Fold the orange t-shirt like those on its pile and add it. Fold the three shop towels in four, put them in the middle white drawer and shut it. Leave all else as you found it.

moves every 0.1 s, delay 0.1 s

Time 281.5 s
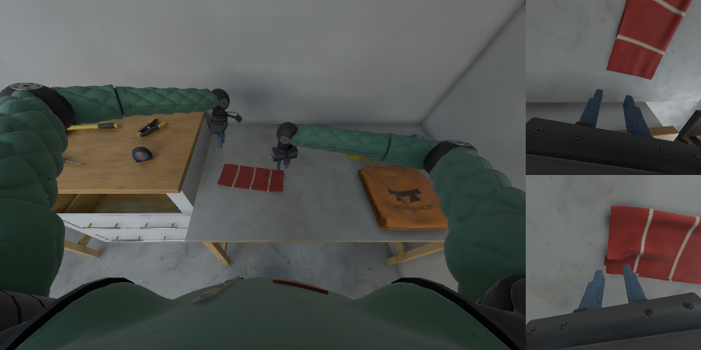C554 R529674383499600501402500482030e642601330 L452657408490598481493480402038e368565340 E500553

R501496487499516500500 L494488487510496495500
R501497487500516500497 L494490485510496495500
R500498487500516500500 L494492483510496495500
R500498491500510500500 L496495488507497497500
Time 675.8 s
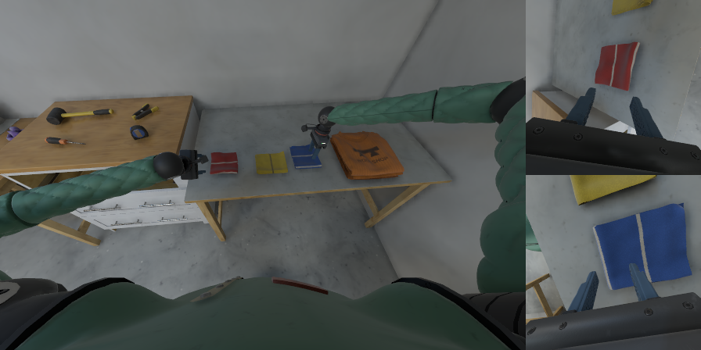C553 R570674407487599490490509599050e654556333 L439652372517573566501567426055e324600270 E500553

R522499502500501500500e504501496 B496517503
R522499502 B495517503
R522498502 B495517503
R523500501500501500500 B495517503
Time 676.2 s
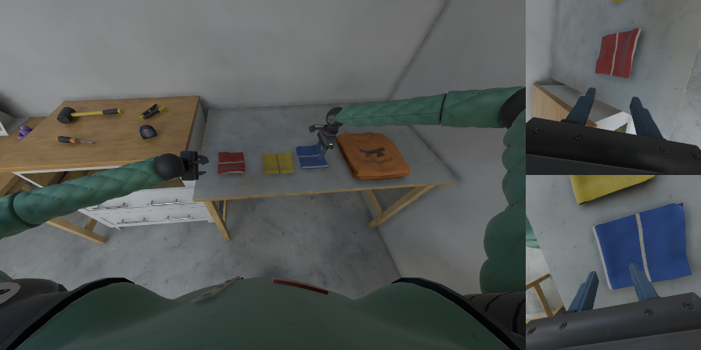C553 R580676409487599490491509599050e658557330 L439654372517573566501567426055e324601270 E500553

R522498502 B496517503
R522498502 B496517503
R522499502e503502497 B495517503
R522499501500501500500e502501498 B495517503
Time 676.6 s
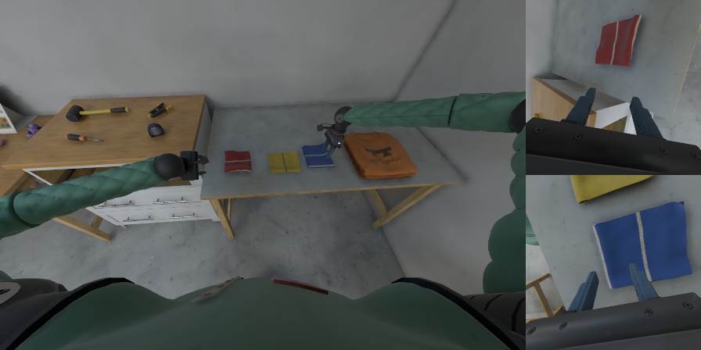C553 R589675410486599490492509599050e662558326 L439653372517573566501567426055e324600270 E500553

R521497501 B496517503
R521497501 B496517503
R521500501 B495517503
R521499501501501500500 B495516503
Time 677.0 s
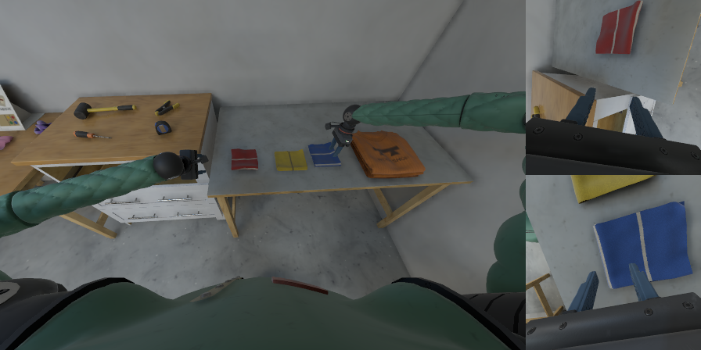C553 R599674411486599490493509599050e665556322 L439652372517573566501567426055e324600270 E500553

R521499501e501503499 B496516503
R521499501e500502500 B496516503
R519498502e499503501 B496515503
R520499501500501500500 B496516503
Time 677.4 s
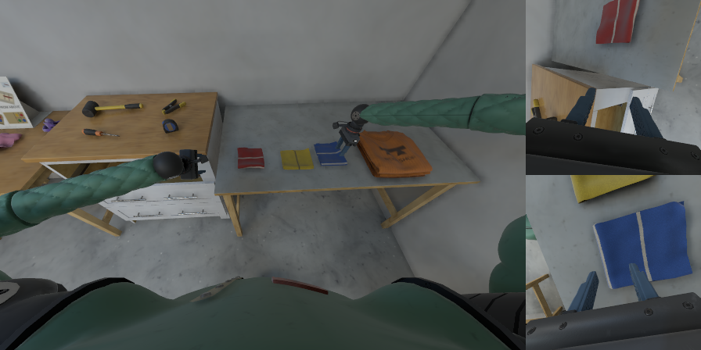C553 R608674412486599491494508600050e668556319 L439651372517573566501567426055e324600270 E500553

R519498501 B496516503
R520499500 B496515503
R519497501 B496515503
R518498500500501500500 B496514502
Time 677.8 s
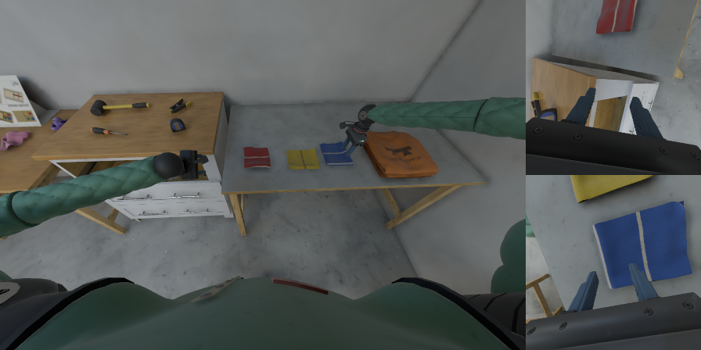C553 R616674413486599491495508600050e671558316 L439652372517573566501567426055e324600270 E500553

R518499501 B496514502
R518499501e497503504 B496514503
R517499500e497502504 B496514503
R517498500500501499500e498503502 B497513502
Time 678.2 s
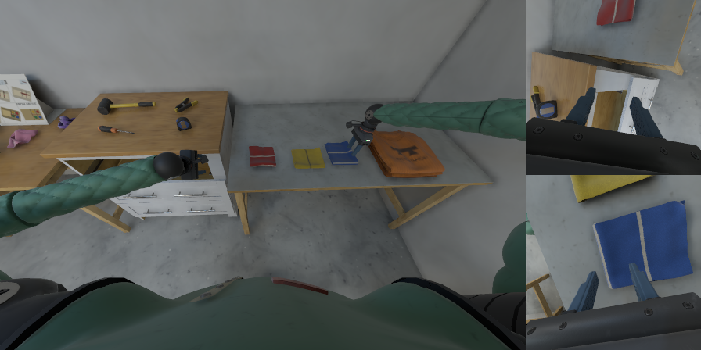C553 R624674414486599491496508600050e672558314 L439652373517573566501567426055e323600270 E500553

R517498500e498504502 B497513502
R517499501e497503503 B496513502
R515498500 B496512502
R515497500 B497512502
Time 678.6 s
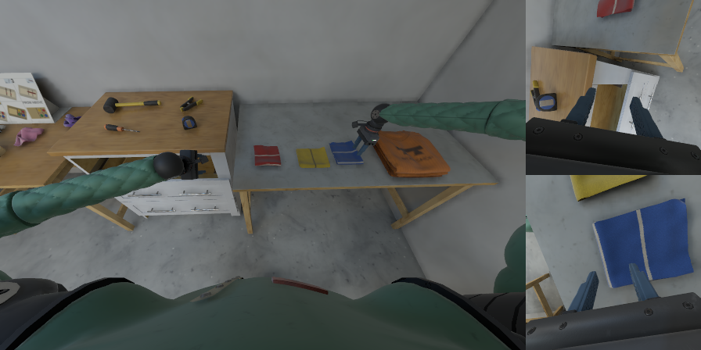C553 R631674414486599491497508600050e673558313 L439652372517573566501567426055e323600270 E500553

R514499500500501500500 B497512502
R513499500 B497511502
R513498500 B497511502
R513498500 B497510502
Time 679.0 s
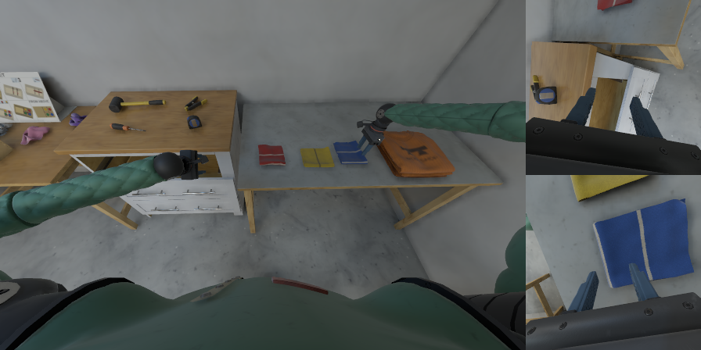C553 R637674415486599491497509600050e674559311 L439652373517573566501567426055e323600270 E500553

R513498499 B498510502
R512498499 B498510502
R511499500e495501506 B497509502
R510498500500501500500 B498508502
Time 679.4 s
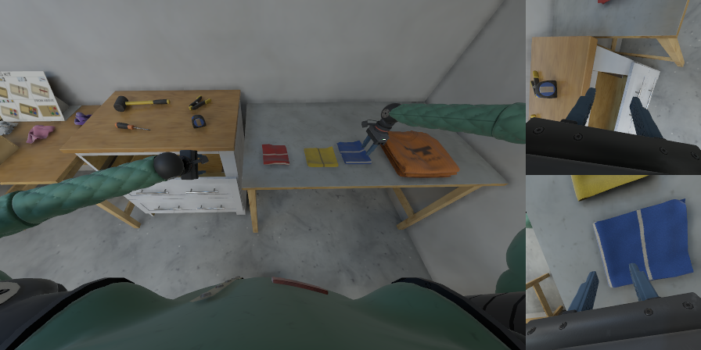C553 R643675415486599491497509600050e675560310 L439652373517573566501567426055e323600270 E500553

R510497500 B498508501
R509498500 B498508501
R508499499 B498507502
R508498499 B498507501
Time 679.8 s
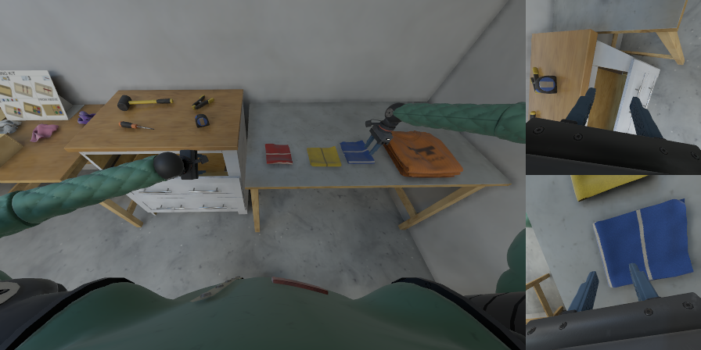C553 R647674415486599491498509600050e675559309 L439652373517573566501567426055e323600270 E500553

R508498499 B498506501
R507498499 B499506501
R506498499 B499505501
R505498500 B499505501
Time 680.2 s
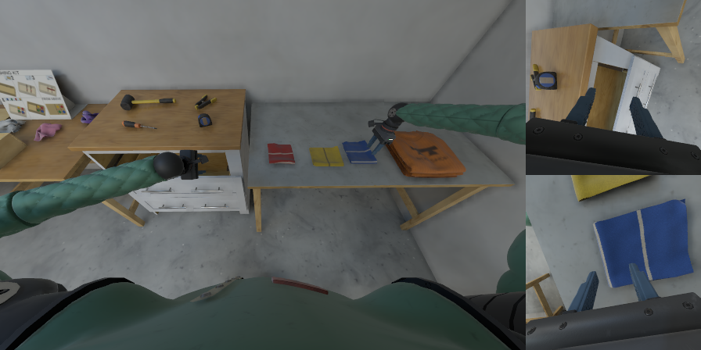C553 R651674416486599491498509600050e675560309 L439652373517573566501567426055e323600270 E500553

R505498500 B499504501
R504498499 B499503500
R503498499 B499503500
R503498499 B499503501
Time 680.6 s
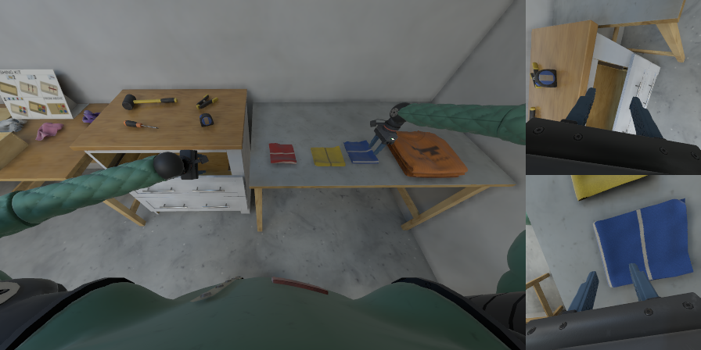C553 R653674416486599491498509600050e676560308 L439652373517573566501567426055e323600270 E500553

R502498499 B499502501
R501498499500501500500 B500502500
hold
R500498499
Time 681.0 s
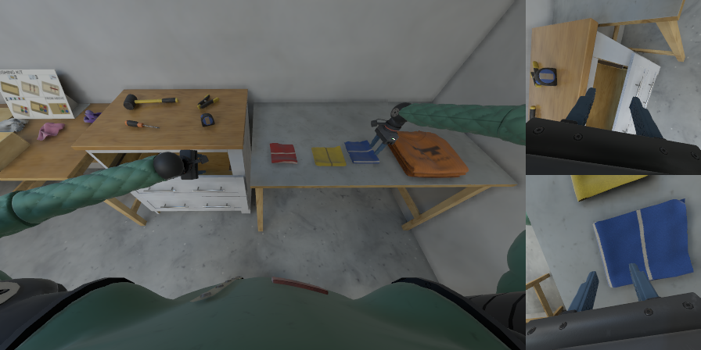C553 R654674416486599491499509600050e675561309 L439652373517573566501567426055e323600270 E500553

hold
hold
hold
hold
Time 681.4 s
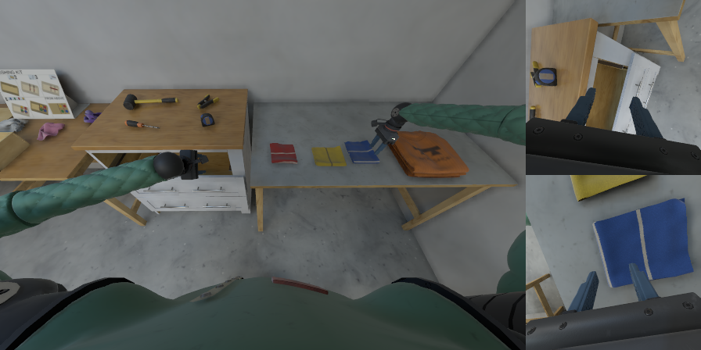C553 R654674416486599491499509600050e675561308 L439652372517573566501567426055e322600269 E500553

hold
R499497499 L499500499
Re496506506 L499504499e502508504
Re497509505 L499508499e502513504
Re497511504 L499512499e502517504
Re498512503 L499513499e503518504
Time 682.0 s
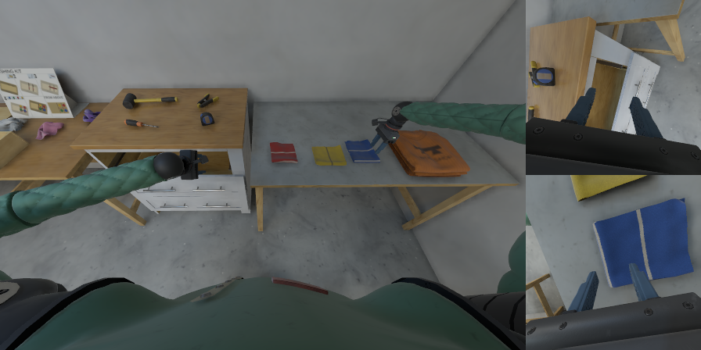C553 R654672416486599491499509600050e676559308 L439652373517573566501567426055e322600270 E500553

Re498514503 L499516499e503520503
Re498514503 L500517499e503521504
Re498514503 L500518499e502522504
Re498514504 L499517499e502522504
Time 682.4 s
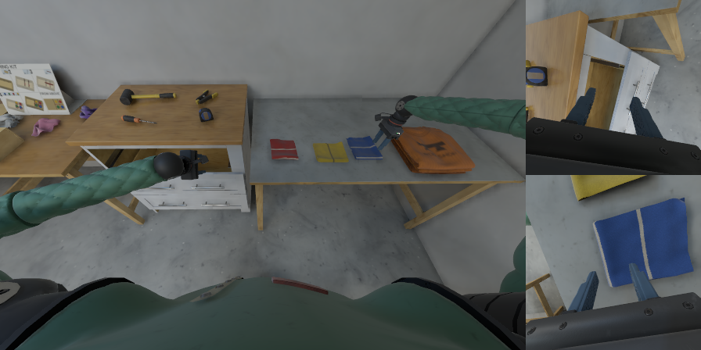C553 R654665416486599491499509600050e677557306 L439652373517573566501567426055e322600270 E500553

R499498499e497513504 L499514499e502519503
Re497511505 L499511499e502515503
L499507499e502511503
R499499498 L499504498
